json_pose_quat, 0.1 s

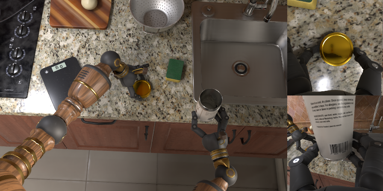R 777 71 175, 50 87 0, 87 -50 0, 70, tips 0 -44 145, 23 43 147, 0 44 147, -23 19 143. L 719 358 20, 32 -38 -86, -77 -64 0, 78, tips 0 52 145, 23 -99 132, 0 -43 147, -23 -99 132. Camera 283 -82 1379, 28 27 -92, 73 -68 2
{"right": {"position": [0.777, 0.071, 0.175], "rotation": [0.353, -0.612, -0.353, -0.613], "gripper": 0.070, "thumb": [0.000, -0.044, 0.145], "index": [0.023, 0.043, 0.147], "middle": [0.000, 0.044, 0.147], "ring": [-0.023, 0.019, 0.143]}, "left": {"position": [0.719, 0.358, 0.020], "rotation": [0.110, 0.875, -0.408, 0.236], "gripper": 0.078, "thumb": [0.000, 0.052, 0.145], "index": [0.023, -0.099, 0.132], "middle": [0.000, -0.043, 0.147], "ring": [-0.023, -0.099, 0.132]}}

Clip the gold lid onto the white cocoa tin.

{"right": {"position": [0.777, 0.071, 0.176], "rotation": [0.353, -0.612, -0.353, -0.614], "gripper": 0.055, "thumb": [0.000, -0.011, 0.137], "index": [0.023, 0.017, 0.142], "middle": [0.000, 0.016, 0.143]}, "left": {"position": [0.719, 0.357, 0.020], "gripper": 0.062, "thumb": [0.000, 0.013, 0.138], "index": [0.023, -0.093, 0.138], "middle": [0.000, 0.007, 0.129], "ring": [-0.023, -0.093, 0.138]}}
